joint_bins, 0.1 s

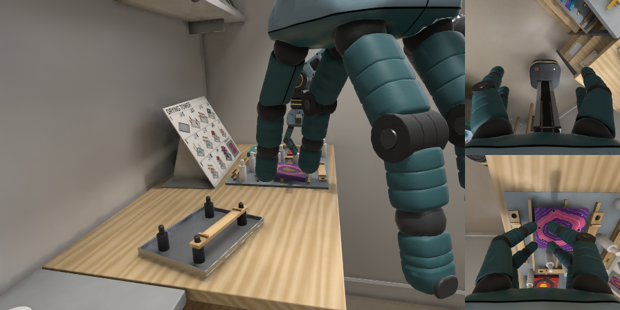R joints 47 133 -95 92 124 -54 -19, 81 -679 108, 1 0 -100, 82 -58 1, 14, tips 18 -15 131, 19 15 131, -19 15 131, -19 -16 131. L joints 107 17 -88 76 -76 101 -29, 497 40 303, 0 0 -100, 0 -100 0, 112, tips 19 66 131, 19 -66 131, -19 -66 131, -19 66 131. Torso joints 711. Base. Camera 613 177 372, -32 -91 -26, -94 35 -6

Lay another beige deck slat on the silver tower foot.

136 129 118 119 130 127 116 33 128 128 128 128 128 128 128 128 128 128 128 128 128 128 128 128 128 128 128 255 128 128 128 128 128 128 128 128 128 128 128 128 128 128 128 128
